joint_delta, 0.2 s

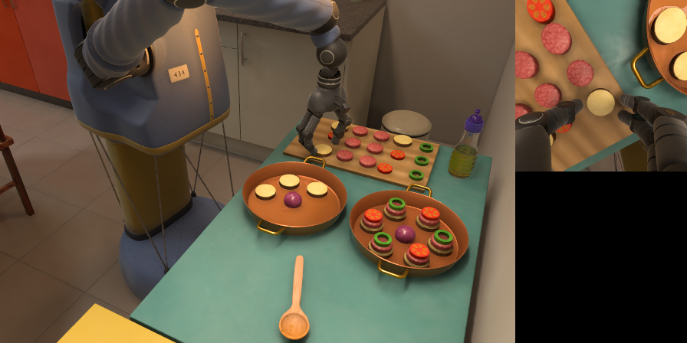R joints 126 14 -113 117 -62 24 -52, 605 65 48, 0 0 -100, -42 -91 0, 60, tips 0 -42 176, 15 41 178, -15 40 178. Torso joints 448. Base. Camera 1136 -894 729, -51 63 -59, 78 62 0

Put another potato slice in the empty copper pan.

R491499496503503487502501t500500500i500500500m500500500 B500500500
